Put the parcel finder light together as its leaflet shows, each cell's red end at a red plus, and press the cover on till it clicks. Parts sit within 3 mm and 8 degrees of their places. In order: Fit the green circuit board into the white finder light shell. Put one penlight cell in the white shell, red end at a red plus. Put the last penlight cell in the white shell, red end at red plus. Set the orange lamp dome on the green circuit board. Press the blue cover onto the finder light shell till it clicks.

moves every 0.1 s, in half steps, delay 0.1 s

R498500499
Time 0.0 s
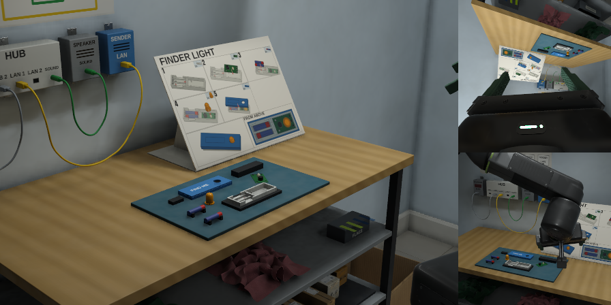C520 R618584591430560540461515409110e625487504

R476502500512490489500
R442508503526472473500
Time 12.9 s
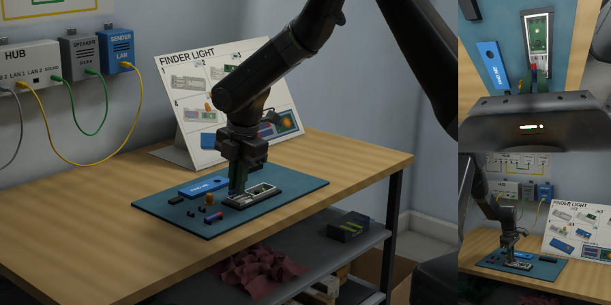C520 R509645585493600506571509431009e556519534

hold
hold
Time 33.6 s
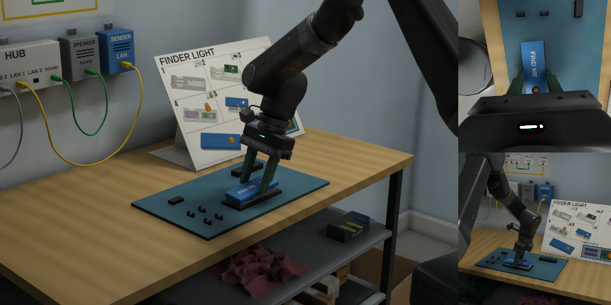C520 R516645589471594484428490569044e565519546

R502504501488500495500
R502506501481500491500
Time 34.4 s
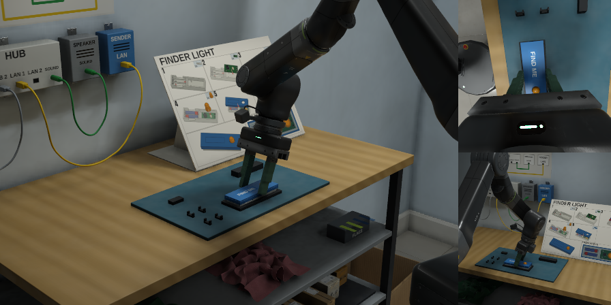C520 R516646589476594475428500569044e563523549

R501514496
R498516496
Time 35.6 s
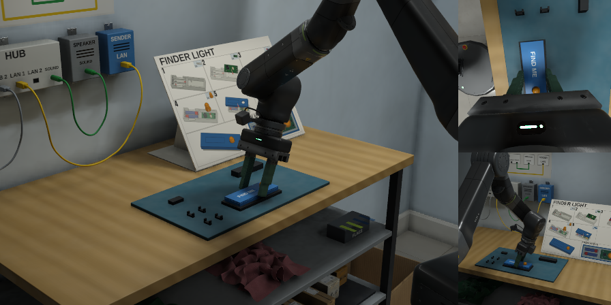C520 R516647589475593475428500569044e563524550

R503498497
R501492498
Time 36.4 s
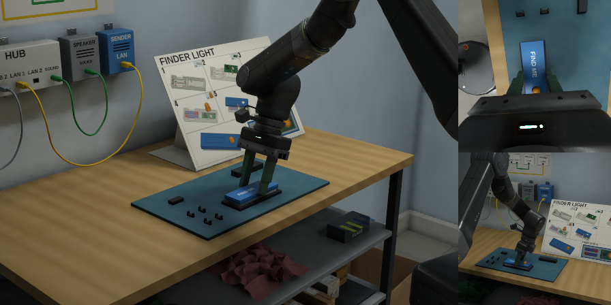C520 R516646589476594474428500569044e563523549

hold
R501504498
R501508498
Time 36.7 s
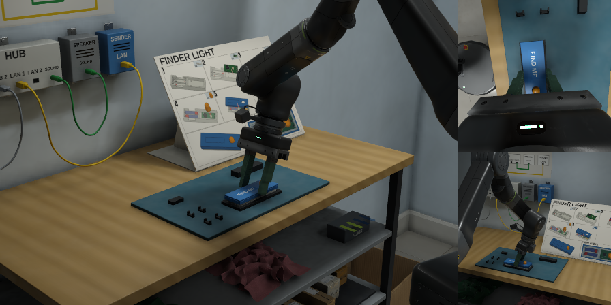C520 R516646589476594474428500569044e563523549

hold
hold
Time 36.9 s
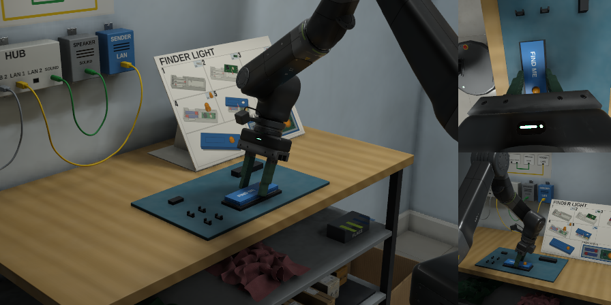C520 R516647589476594474428500569044e563524550

hold
hold
R501500498500500500522
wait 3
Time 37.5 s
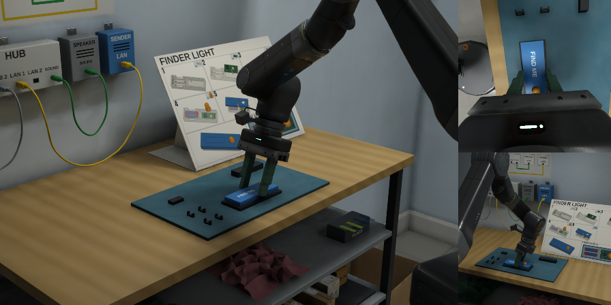C520 R516647589476594474428500569044e563524550

hold
hold
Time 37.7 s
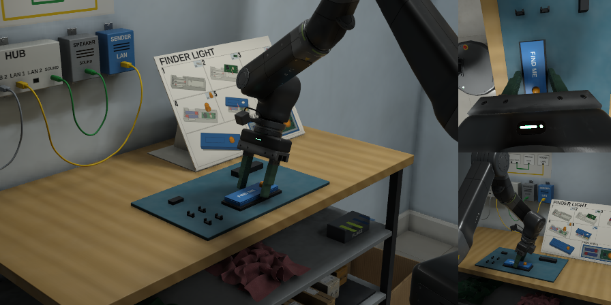C520 R516648589476594474428500569066e563524550

R501490498
R501476498
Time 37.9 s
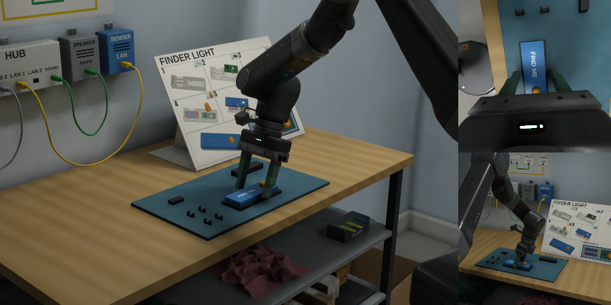C520 R516647589476594474428500569066e563523549

R507454495506502500500
R512432489518502500500
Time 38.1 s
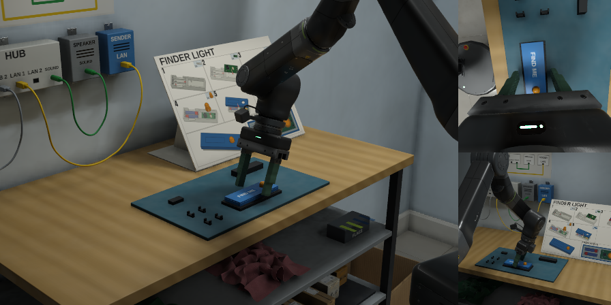C520 R516644589476594475428500569066e565520547

R520422480534504500500
R531428471548506500500
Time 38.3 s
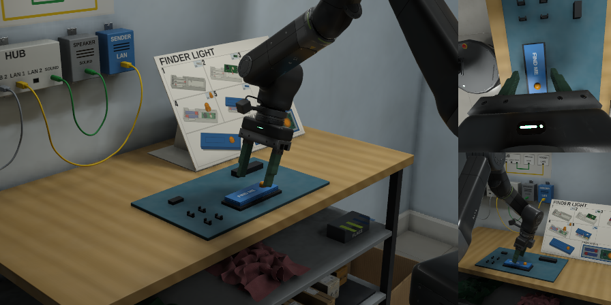C520 R517636588475596484429493570066e569511538

R533438471554506499500
R529448475548506500500
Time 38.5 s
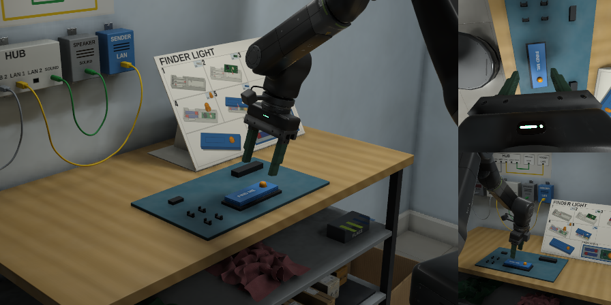C520 R520630585476597498430484570066e572507532

R517464483531504501500
R507484492513502501500
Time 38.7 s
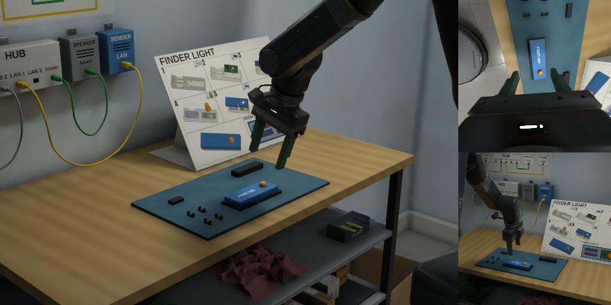C520 R523624582476596517432471567066e577500523

R503498500503500500500
hold
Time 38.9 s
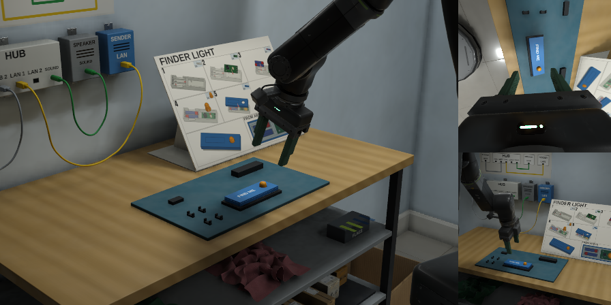C520 R524622581476594523432467566066e579499520

hold
hold
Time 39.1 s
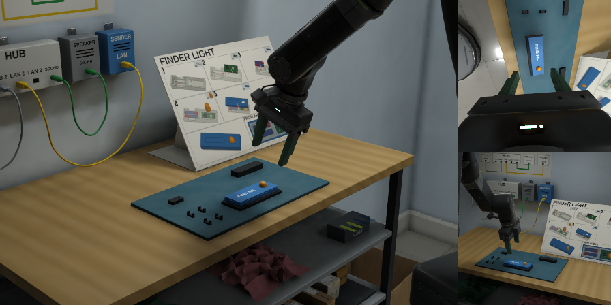C520 R524622582476594523432467565066e579499520

hold
hold
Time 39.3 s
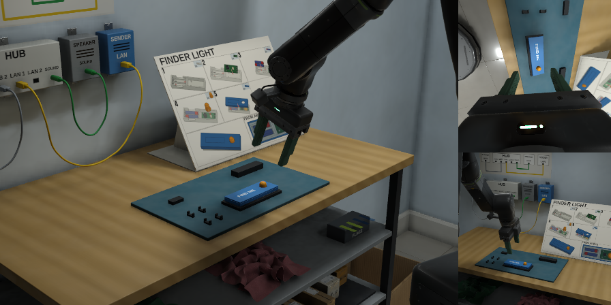C520 R524622582476594523432467565066e579499520

hold
hold
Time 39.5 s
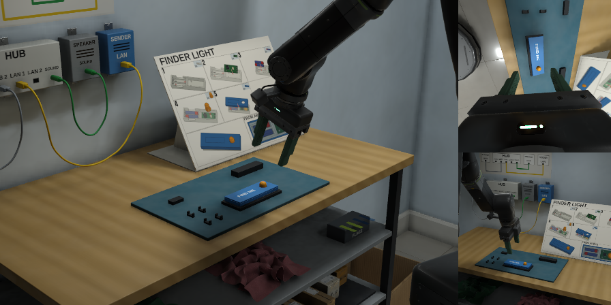C520 R524622582476594523432467565066e579499520

hold
hold
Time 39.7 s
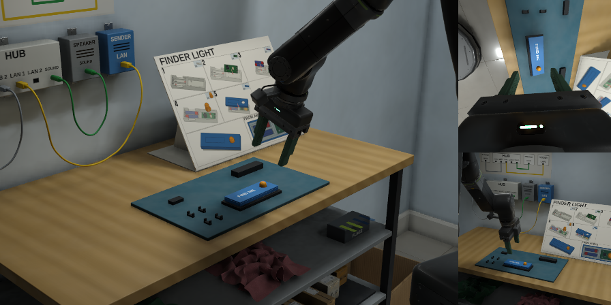C520 R524622582476594523432467565066e579499520

done
